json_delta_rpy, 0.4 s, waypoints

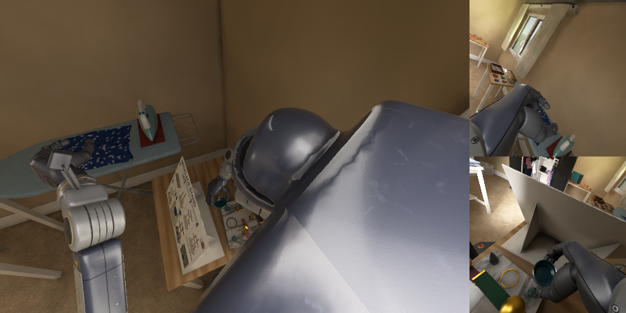R 302 -337 871, -26 17 -95, 55 84 0, 50, tips 15 13 124, 24 78 125, 6 78 125, -10 42 56, -22 42 51. L 531 -127 1353, 62 -75 -23, -78 -61 -15, 19, tips 15 -23 125, 15 -71 126, 6 -43 75, -10 -41 66, -22 -39 59. Base. Head -60 52. Camera 70 -68 1666, 31 -53 -79, -87 -50 0

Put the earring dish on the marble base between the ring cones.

{"right": {"position": {"x": -26.0, "y": 17.6, "z": -4.8}, "rotation": {"roll": 0.3, "pitch": 0.2, "yaw": 17.8}, "grip": 0.36, "thumb": {"thumb_x": 1.3, "thumb_y": 13.2, "thumb_z": -1.7}, "index": {"index_x": -0.8, "index_y": -7.6, "index_z": -0.9}, "middle": {"middle_x": 0.0, "middle_y": -7.7, "middle_z": -2.1}, "ring": {"ring_x": -0.1, "ring_y": 0.6, "ring_z": 0.0}, "little": {"little_x": 0.5, "little_y": -0.4, "little_z": 0.2}}, "left": {"position": {"x": -0.1, "y": -0.1, "z": 0.1}, "thumb": {"thumb_x": 0.1, "thumb_y": 0.5, "thumb_z": -0.3}, "index": {"index_x": -0.2, "index_y": 0.2, "index_z": 0.0}, "middle": {"middle_x": -0.2, "middle_y": 0.3, "middle_z": -0.5}, "ring": {"ring_x": 0.0, "ring_y": -0.1, "ring_z": -0.5}, "little": {"little_x": 0.4, "little_y": 0.0, "little_z": -0.7}}, "base": {"forward": 0.1, "left": 0.0, "turn_left": 0.0}}
